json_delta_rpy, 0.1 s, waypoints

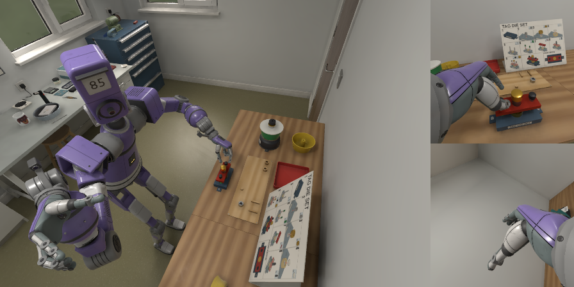R 410 -428 628, 97 20 16, 19 -98 8, 96, tips 15 -12 123, 21 106 124, 4 106 125, -13 107 122. L 469 193 108, 21 -49 -84, -98 -11 -18, 18, tips 15 -24 125, 15 -70 126, 7 -44 74, -10 -40 66. Base. Camera 728 -493 1009, -28 63 -72, 94 34 -7

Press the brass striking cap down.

{"right": {"position": {"x": 0.4, "y": -1.0, "z": 0.6}, "rotation": {"roll": 0.1, "pitch": 0.1, "yaw": 0.0}}, "left": {"position": {"x": -1.2, "y": -4.7, "z": 8.3}, "rotation": {"roll": 7.0, "pitch": -1.0, "yaw": -5.6}, "thumb": {"thumb_x": 0.0, "thumb_y": 0.4, "thumb_z": 0.0}, "index": {"index_x": 0.0, "index_y": 0.7, "index_z": -0.1}, "middle": {"middle_x": 0.0, "middle_y": -0.1, "middle_z": 0.2}, "ring": {"ring_x": 0.0, "ring_y": 0.0, "ring_z": 0.1}}, "base": {"forward": 0.0, "left": 0.2, "turn_left": 0.0}}
